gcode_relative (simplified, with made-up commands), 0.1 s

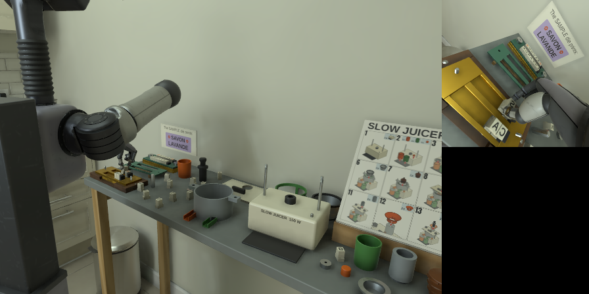R 449 54 901, -17 6 -98, 93 -33 -18, 6, tips 13 27 104, 13 52 105, 6 37 53, -8 35 47. Base. Camera -548 -673 1331, 91 30 -28, 32 -95 2

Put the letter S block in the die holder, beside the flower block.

G91 G1 X-0.2 Y-1.3 Z-1.5 A0.0 B0.0 C0.0 S0.0
